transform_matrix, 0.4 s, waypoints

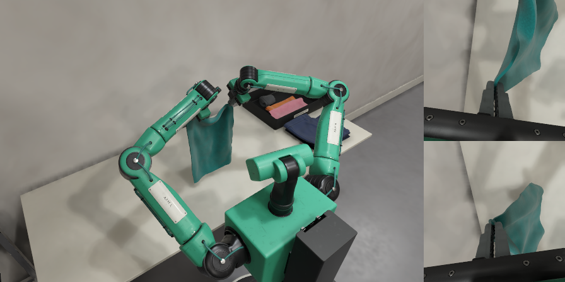R 595 -215 1275, 53 0 -85, -85 0 -53, 4. L 596 -8 1283, 53 0 -85, -85 0 -53, 3. Base. Camera -321 503 2039, 63 -42 -65, -57 -82 -3
right matrix: -0.001 -0.851 0.525 0.595 -1.000 0.002 0.002 -0.215 -0.003 -0.525 -0.851 1.275; gripper: 0.004
left matrix: 0.003 -0.847 0.532 0.596 -1.000 -0.003 0.001 -0.008 0.000 -0.532 -0.847 1.283; gripper: 0.003
base: 0.000 0.000 0.000

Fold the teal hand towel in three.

right matrix: -0.002 -0.851 0.526 0.594 -1.000 0.004 0.002 -0.215 -0.003 -0.526 -0.851 1.275
left matrix: 0.002 -0.846 0.533 0.596 -1.000 -0.002 0.002 -0.008 0.000 -0.533 -0.846 1.283; gripper: 0.005
base: 0.000 0.000 -0.001
